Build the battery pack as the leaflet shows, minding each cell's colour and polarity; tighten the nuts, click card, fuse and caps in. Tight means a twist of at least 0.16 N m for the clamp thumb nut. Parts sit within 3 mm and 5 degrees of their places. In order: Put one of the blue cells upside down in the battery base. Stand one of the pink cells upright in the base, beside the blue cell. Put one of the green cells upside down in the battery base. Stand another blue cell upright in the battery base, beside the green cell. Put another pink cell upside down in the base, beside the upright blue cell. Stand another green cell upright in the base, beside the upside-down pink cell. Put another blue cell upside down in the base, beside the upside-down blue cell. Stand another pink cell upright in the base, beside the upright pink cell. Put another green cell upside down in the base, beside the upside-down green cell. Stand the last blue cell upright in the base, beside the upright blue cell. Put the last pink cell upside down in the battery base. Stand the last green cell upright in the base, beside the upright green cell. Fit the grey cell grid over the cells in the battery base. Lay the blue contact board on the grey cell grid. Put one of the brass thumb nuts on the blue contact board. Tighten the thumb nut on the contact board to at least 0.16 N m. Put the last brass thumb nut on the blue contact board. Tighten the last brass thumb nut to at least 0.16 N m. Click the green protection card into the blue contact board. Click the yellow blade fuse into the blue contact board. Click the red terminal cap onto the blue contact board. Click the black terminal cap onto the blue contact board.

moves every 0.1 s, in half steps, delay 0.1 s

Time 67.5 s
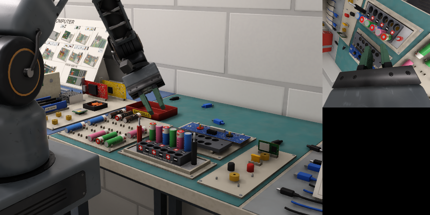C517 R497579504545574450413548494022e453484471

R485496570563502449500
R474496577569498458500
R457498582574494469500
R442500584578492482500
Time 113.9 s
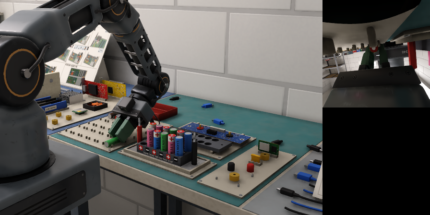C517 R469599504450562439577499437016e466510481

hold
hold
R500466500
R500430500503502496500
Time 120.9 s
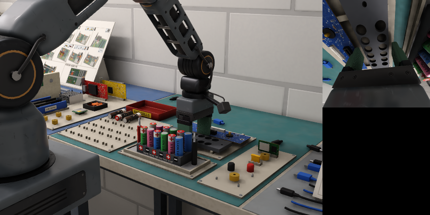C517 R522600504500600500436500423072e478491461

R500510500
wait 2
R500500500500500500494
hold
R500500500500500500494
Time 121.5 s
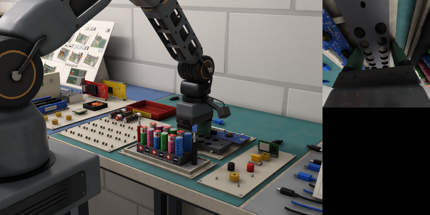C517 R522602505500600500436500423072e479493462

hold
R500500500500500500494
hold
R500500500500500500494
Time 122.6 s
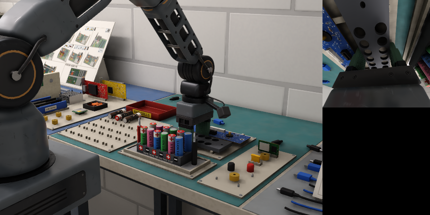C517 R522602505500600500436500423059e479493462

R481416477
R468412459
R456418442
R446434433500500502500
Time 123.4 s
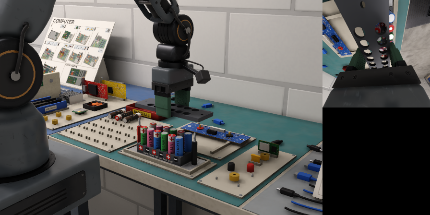C517 R505575484500600500436500423059e461467442

R493532493
R498512498
hold
hold
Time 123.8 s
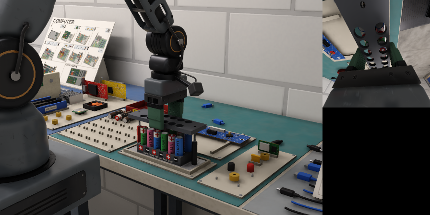C517 R502581481500600500436500423059e462468443

hold
R500504500
R502510500
R502514500
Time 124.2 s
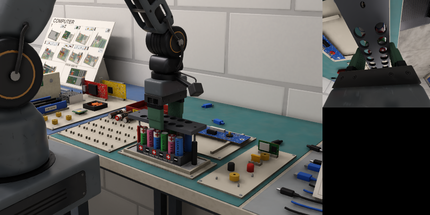C517 R502582481500600500436500423059e462468443

R500510500
hold
hold
R498500500
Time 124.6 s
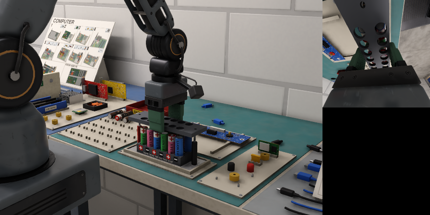C517 R503583481500600500436500423059e463469444

R498492500
hold
R500496500
hold
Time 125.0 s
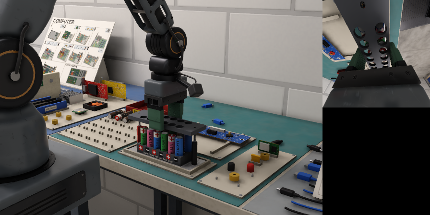C517 R502582481500600500436500423059e462468443

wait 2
R500502500
R500508502
R498512500
R500508500
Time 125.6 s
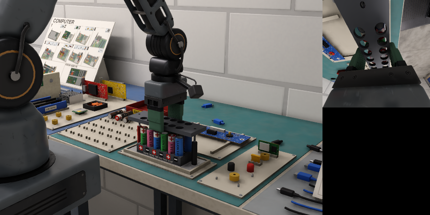C517 R502583482500600500436500423059e463469444

hold
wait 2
R500506500
R500514500
R500518500
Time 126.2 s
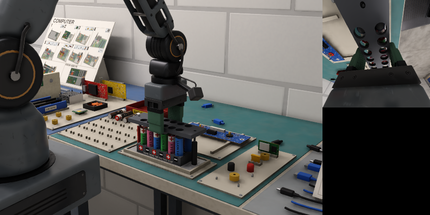C517 R502584482500600500436500423059e463469445

R500516500500500500510
R500512500500500500508
hold
R500502500
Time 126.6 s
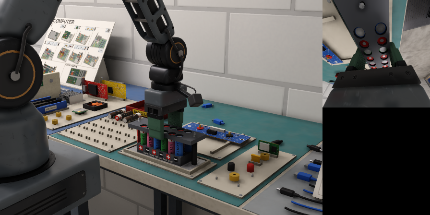C517 R502588482500600500436500423059e465471446

hold
hold
hold
hold
R504468503
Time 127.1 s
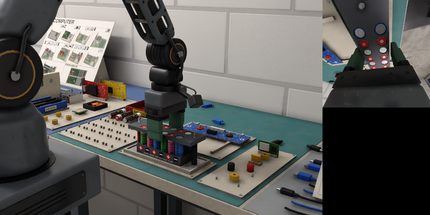C517 R502588482500600500436500423067e465471447

R512440512
R536442538
R563464565500500500503
R578488581
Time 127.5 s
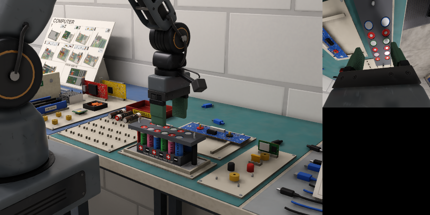C517 R506578485500600500436500423067e463469444

R580506586500498500500
R580520586
R578528585
R571544578
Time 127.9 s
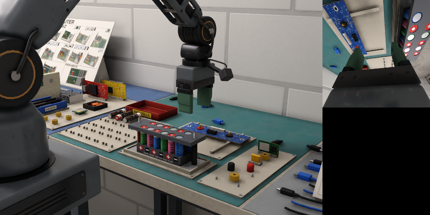C517 R523578504500600500437500422070e473481455

R560558568
R539566545
R517564521502498498500
R503540507
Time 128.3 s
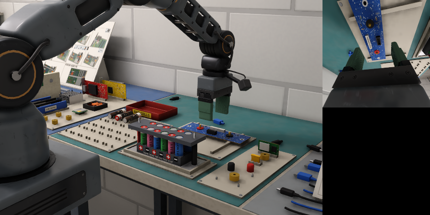C517 R536589518500600499437499423070e482502465

hold
hold
R500500498
hold
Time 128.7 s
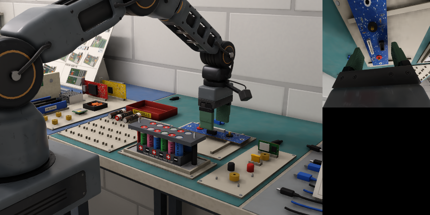C517 R537594519500600500437500422070e483505466

hold
R500516500
R500530498500502500500
R500532498
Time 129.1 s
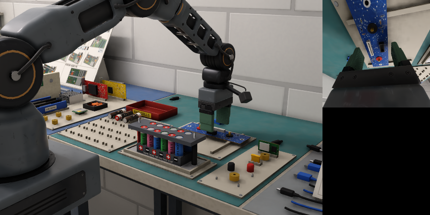C517 R537597518500600500437500422070e484506466

R500522498
R500512498
hold
R500500500
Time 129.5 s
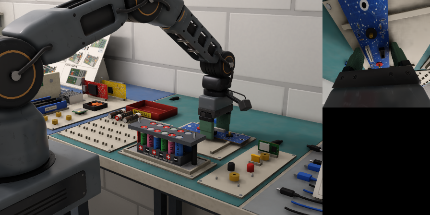C517 R537601518500600500437500423070e484508467

R500500500500500500495
hold
R500500500
hold
R500500500500500500495
hold
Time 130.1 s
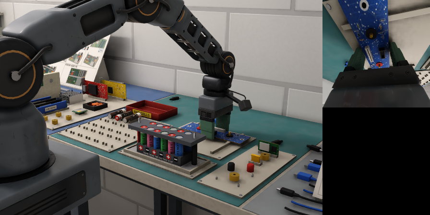C517 R537601518500600500437500423065e485509467

R500500500500500500495
hold
R500500500500500500495
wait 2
R496464497
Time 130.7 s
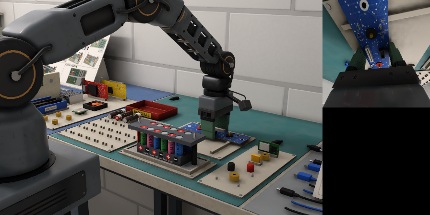C517 R537601518500600500437500423059e485509467

R491428491
R474410470
R456414448
R438424431
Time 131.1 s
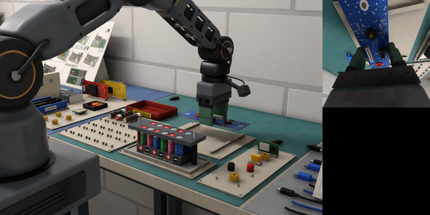C517 R534589515501600501437501422059e481497463

R428440420
R422454415498502502500
R420464414
R420484414
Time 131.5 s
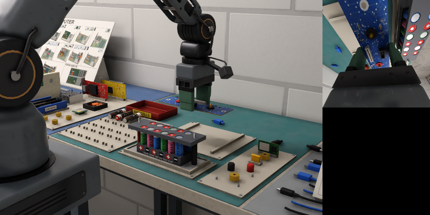C517 R519575499501600501436501423059e469476451

R424506419
R446534445
R472550473
R491536491
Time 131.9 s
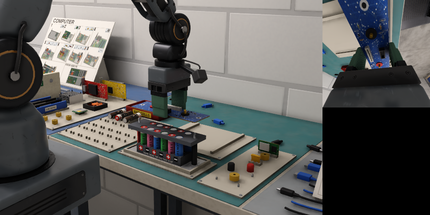C517 R504576483501600500436501423059e460467442

hold
hold
R500500500
hold
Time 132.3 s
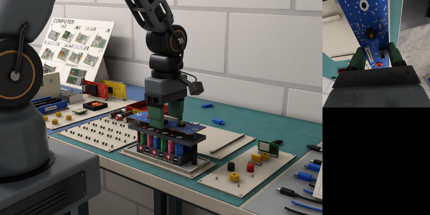C517 R502581481500600500436500423059e462468443

R500502500
R500504500
R502510500
R500514500
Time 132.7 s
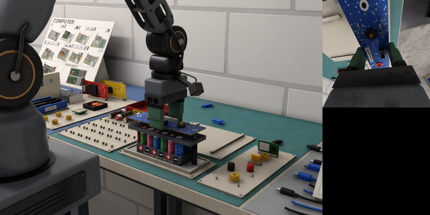C517 R502581481500600500436500423059e462468443

R500510500
hold
hold
hold
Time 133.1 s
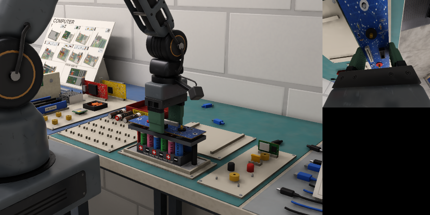C517 R503583481500600500436500423059e463469444

R500506500
R500510500500500500510
R500508500500500500508
R500504500
hold
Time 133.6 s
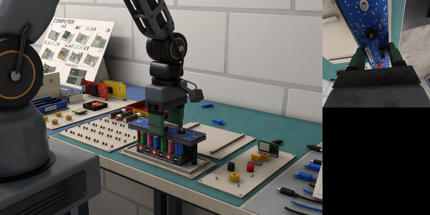C517 R503585481500600500436500423059e464470445

hold
hold
hold
hold
R504466499500498500500
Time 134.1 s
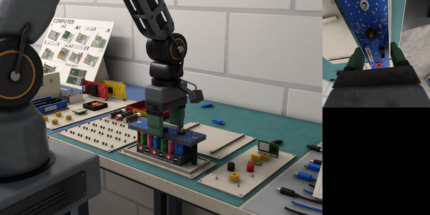C517 R503585481500600500436500423067e464470445

R511434496500492500500
R533426483500472500500
R557440471500450500495
R576472455500434502500
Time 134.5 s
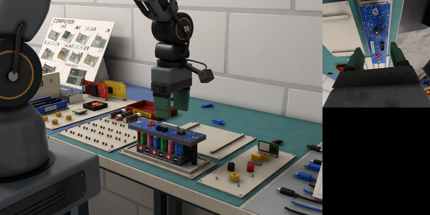C517 R508572479500600500449500414067e460466440

R584502444500426502500
R585522437502422500495
R580528432502420500495
R572534426500424498495
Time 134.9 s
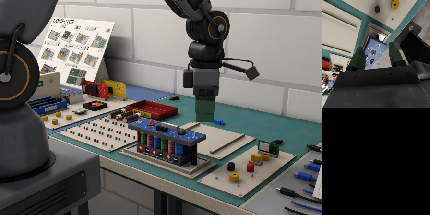C517 R526573466499600501502501400057e468468436

R566544427500430498495
R552566439500442500495
R535584455500458500495
R518582475498476498495
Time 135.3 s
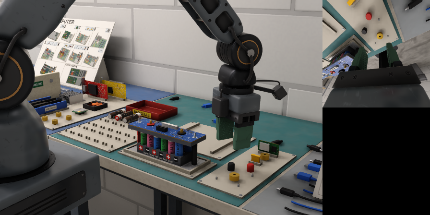C517 R539585452499600501548501412047e480475432

R506566489498490498495
R500538498500498500495
R500514500500500500495
R500502500500500498495
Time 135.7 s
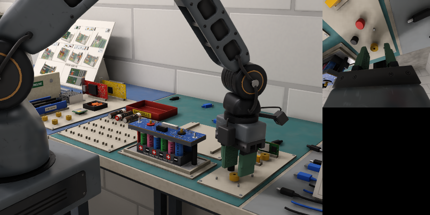C517 R540596449499600500555500416037e488482433

R498500502500500498495
R498500502500500500496
hold
R500500500
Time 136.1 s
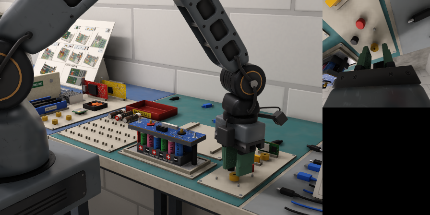C517 R540596449500600500555500417030e488482433

R498500502
R493504505
R493510505
R498516502
R500518500
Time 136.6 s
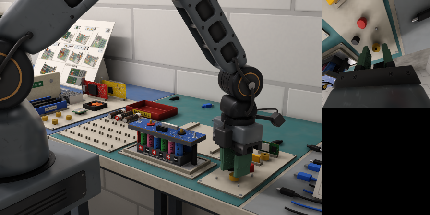C517 R539598450500600500555500416030e488483433

R500516500
R500510500
hold
R500500500500502500470
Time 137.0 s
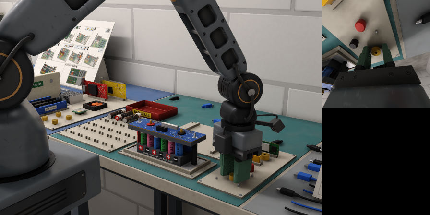C517 R539601450500600500555500417030e489485434

hold
R498500502
hold
R500500500
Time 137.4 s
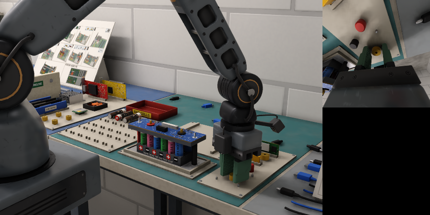C517 R539601450500600500554500416025e489485434

hold
hold
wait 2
R500462502500496500500
R497424508500490500500
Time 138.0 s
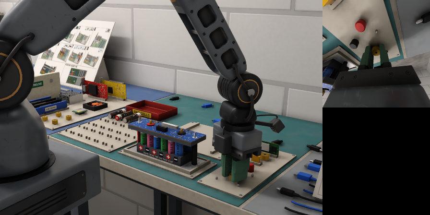C517 R539601450500600500554500416019e489485434

R486406522500468500500
R476410539500442500500
R465438553500422500500
R458468558500408502500
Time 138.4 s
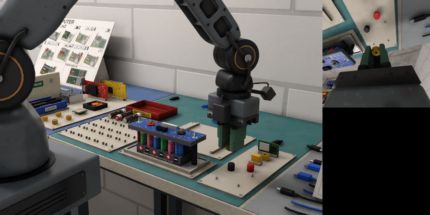C517 R536582455501600500573500432019e479474433

R456484560500402502500
R454486560502402500500
R449484555502402500500
R447484552502402500500
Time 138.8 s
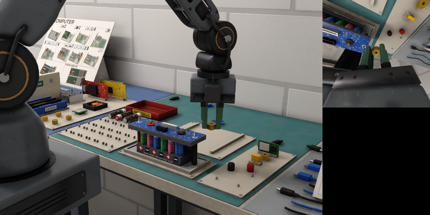C517 R526577468500600500600500498019e472471437

R447486550500402502500
R446486548500402502500
R442486544502402500500
R441486541502402500500
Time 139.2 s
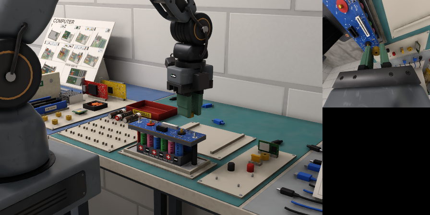C517 R514574480500600499575500567019e465468441

R441486539500402502500
R441486537500402502500
R440486533502402502500
R437490528502404502500
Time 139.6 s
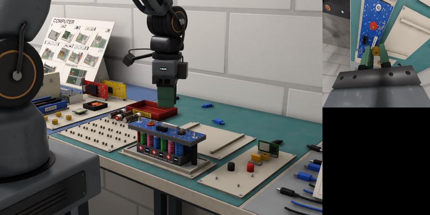C517 R501571488500600499509501600019e457466442

R439500527502406500500
R444514523502412500500
R463538514500442502500
R483554505500474502500
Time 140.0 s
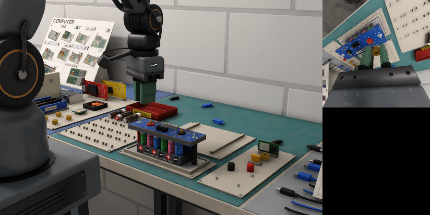C517 R488571494500600500442500581019e452464443

R496540501
hold
hold
hold
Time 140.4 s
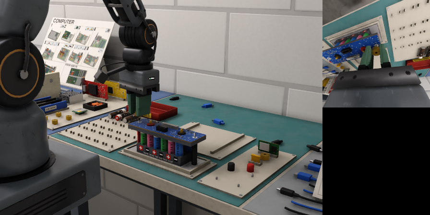C517 R486579495500600500433500574019e454467448

R502502500
R500504502
R500510502
R500512502
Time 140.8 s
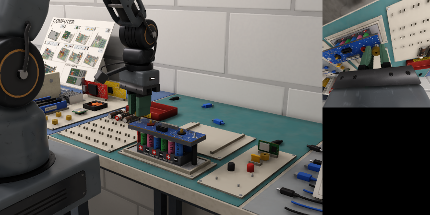C517 R486579495500600500433500574019e454467448

R500508500
hold
hold
R500500500
R500494500
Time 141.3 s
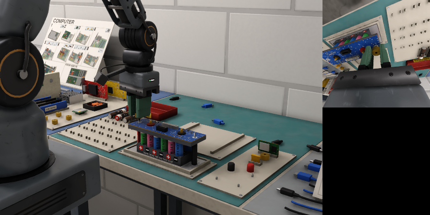C517 R486580496500600500433500574019e454467449

R500492500
hold
hold
hold
R500500500
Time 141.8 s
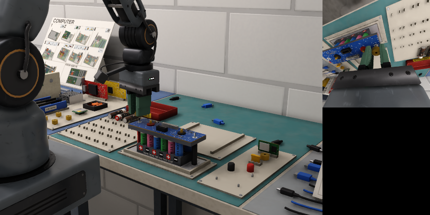C517 R486579496500600500433500574019e454467448

R500502500500498498500
R500508500
R498512500500500500500
hold
hold
